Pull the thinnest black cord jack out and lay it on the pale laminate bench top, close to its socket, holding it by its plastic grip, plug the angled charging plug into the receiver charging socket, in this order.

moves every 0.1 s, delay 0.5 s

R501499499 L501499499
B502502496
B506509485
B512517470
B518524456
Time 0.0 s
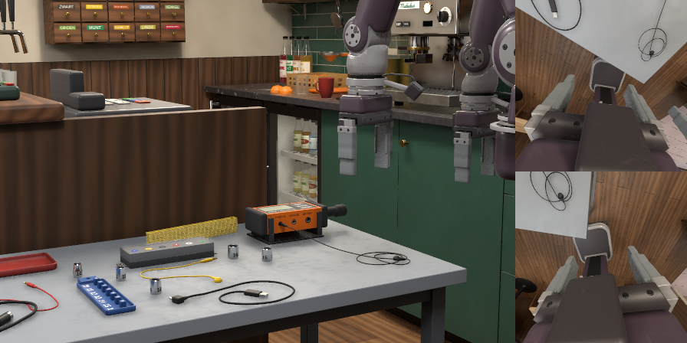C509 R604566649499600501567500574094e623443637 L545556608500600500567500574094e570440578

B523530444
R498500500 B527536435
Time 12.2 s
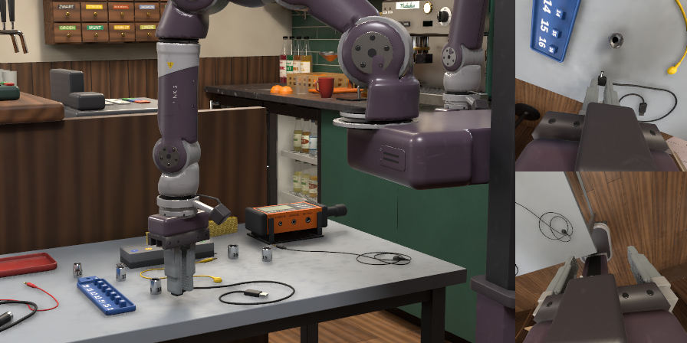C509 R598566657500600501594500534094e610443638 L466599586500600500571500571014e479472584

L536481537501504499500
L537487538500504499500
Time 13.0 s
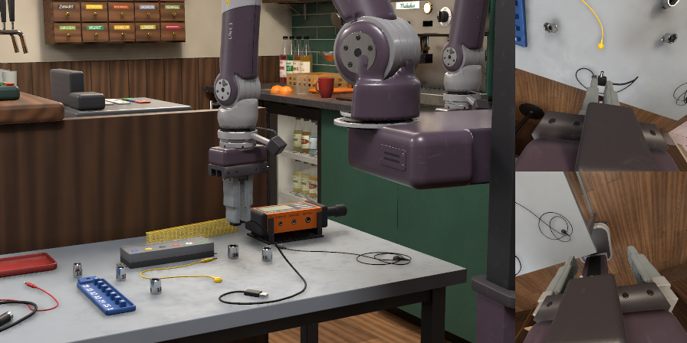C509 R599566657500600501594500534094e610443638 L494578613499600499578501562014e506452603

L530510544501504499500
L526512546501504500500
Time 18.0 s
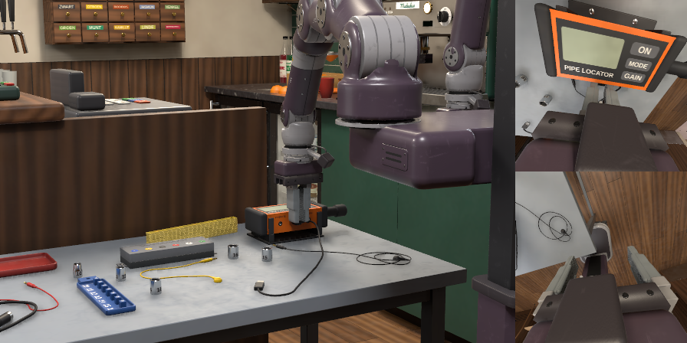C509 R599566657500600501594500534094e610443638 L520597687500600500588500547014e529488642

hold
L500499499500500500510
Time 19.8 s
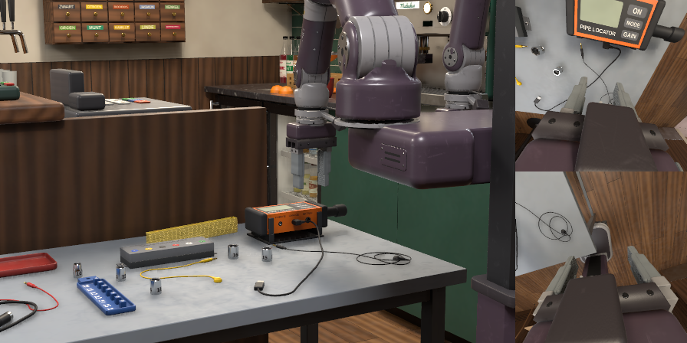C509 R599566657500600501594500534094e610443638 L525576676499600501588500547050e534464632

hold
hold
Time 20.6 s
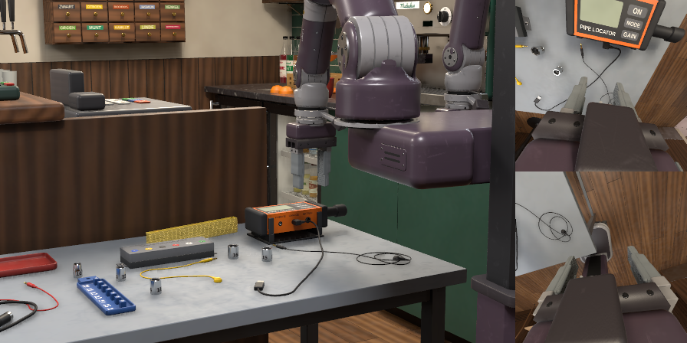C509 R599566657500600501594500534094e610443638 L525576676499600500588500547050e534464632

done
